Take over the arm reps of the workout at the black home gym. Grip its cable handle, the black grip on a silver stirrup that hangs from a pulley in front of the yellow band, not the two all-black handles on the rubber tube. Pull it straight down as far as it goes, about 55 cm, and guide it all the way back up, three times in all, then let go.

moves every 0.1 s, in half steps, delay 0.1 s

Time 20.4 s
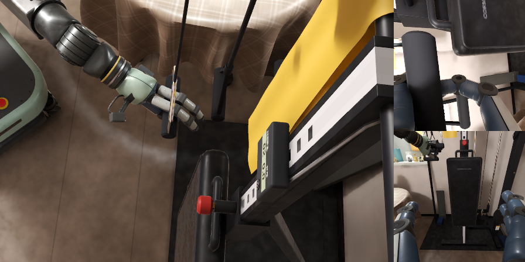C570 R389756307600507496497497400126t500425646i512574647m488574647e322755333 L514746336581539457466592518003t500479611i512460647m488457646e449729380

L502684500
L502684500
L502684500
L502684500
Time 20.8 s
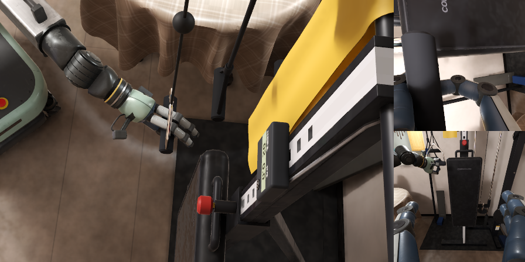C570 R389756307600507496497497400126t500425646i512574647m488574647e322755333 L514767336581539457466592519003t500478611i512460647m488457646e448750381

L502684500
L502684500
L502684500
L502684500
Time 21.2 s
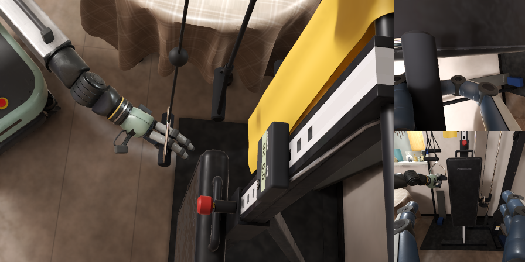C570 R389756307600507496497497400126t500425646i512574647m488574647e322755333 L514795336581539457466592519003t500478611i512460647m488457646e448771381

L502684500
L502684500
L500682500
L500682500
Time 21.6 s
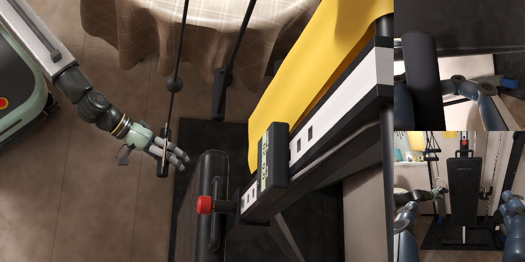C570 R389756307600507496497497400126t500425646i512574647m488574647e322755333 L514817336581539457466592518003t500478611i512460647m488457646e448792381

L500680500
L500670500
L502654500497500496500
L502630500
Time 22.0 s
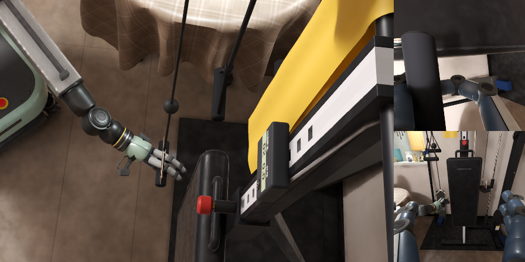C570 R389756307600507496497497400126t500425646i512574647m488574647e322755333 L514844336581539457466592519003t500478611i512460647m488457646e449812380

L500606500
L500580500
L500558500
hold
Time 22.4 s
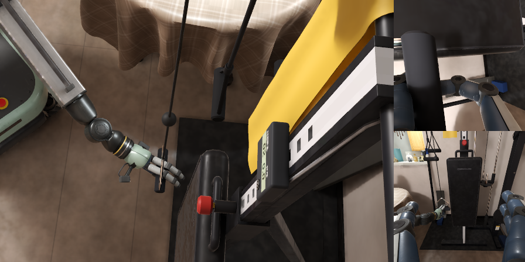C570 R389756307600507496497497400126t500425646i512574647m488574647e322755333 L514855336581539457466592519003t500478611i512460647m488457646e449823380

hold
hold
hold
L502506500
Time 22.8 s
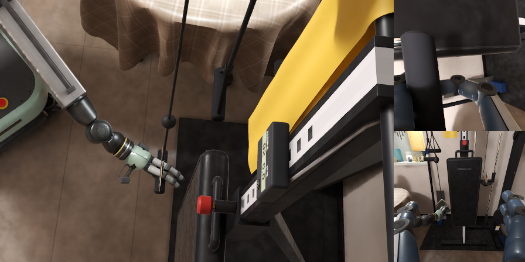C570 R389756307600507496497497400126t500425646i512574647m488574647e322755333 L514856336581539457466592519003t500478611i512459647m488457646e449823380

L502486500
L502450500
L502412500
L502380500
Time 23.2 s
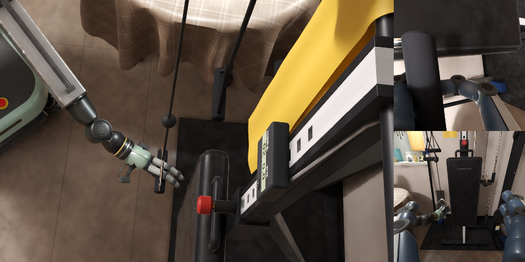C570 R389756307600507496497497400126t500425646i512574647m488574647e322755333 L514852336581539457466592519002t500478611i512460647m488458646e449817380

L502364500
L500354500
L500350500
L502348500
